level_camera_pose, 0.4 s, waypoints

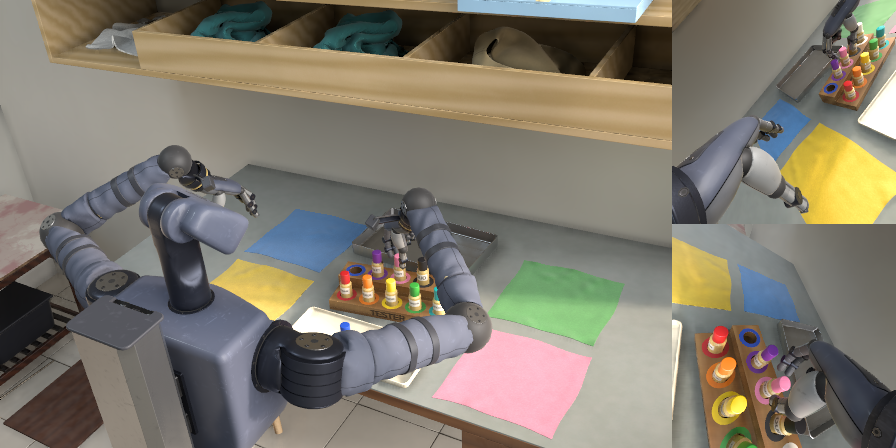R 50 1013 1498, 0 100 0, -33 0 95, 37, tips 15 21 124, 24 73 125, 6 73 125, -10 40 66, -21 39 59. L -330 906 1546, 0 100 0, -78 0 -63, 96, tips 15 12 123, 21 -106 124, 4 -106 125, -13 -107 122, -28 -104 102. Base. Camera 1128, -5 52 85, 100 10 0
R513753624500600500467500595037t500500500i500500500m500500500r500500500l500500500 L418726636500600500422500437096t500500500i500500500m500500500r500500500l500500500 B500500500

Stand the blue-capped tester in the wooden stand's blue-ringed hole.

R512745624500600500467500595037
